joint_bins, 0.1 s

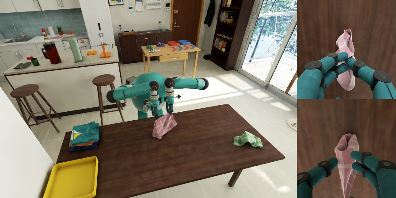R joints 141 55 -70 101 110 -102 -100, 470 -57 216, 10 -1 -99, -99 0 -10, 23, tips 0 -24 145, 12 15 146, -12 17 146. L joints 139 55 -67 103 -71 103 83, 466 58 217, 12 1 -99, 99 1 12, 0, tips 0 9 145, 12 -5 147, -12 -4 147. Torso joints 313. Base. Camera 1296 -240 959, -81 14 -58, 20 98 -5

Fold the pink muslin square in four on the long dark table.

129 131 129 131 128 128 128 90 128 128 128 128 131 128 128 130 128 132 127 125 127 127 128 128 0 128 128 128 128 128 128 128 128 128 128 128 128 128
